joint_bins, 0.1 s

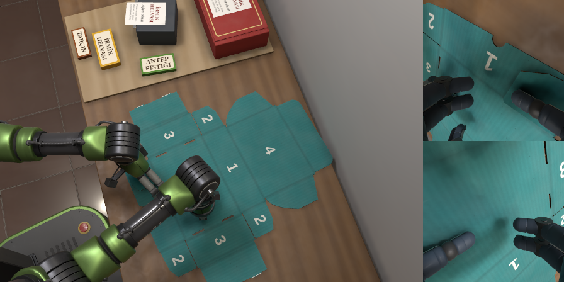R joints -12 14 79 -10 -98 -58, 554 -78 16, 17 45 -88, 30 82 48, 43, tips 0 -29 127, 12 30 131, -12 30 131. L joints -29 3 94 -6 -103 -44, 446 -32 27, 16 -51 -85, -26 81 -53, 42, tips 0 29 128, 12 -30 131, -12 -30 131. Torso joints 729. Base. Camera 433 -381 1208, 16 31 -94, 89 -46 0

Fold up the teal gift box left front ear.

128 128 128 128 128 128 124 128 128 128 128 128 128 128 128 128 133 127 138 128 121 118 93 128 128 128 128 128 128 128 128 128 128 128 128 128
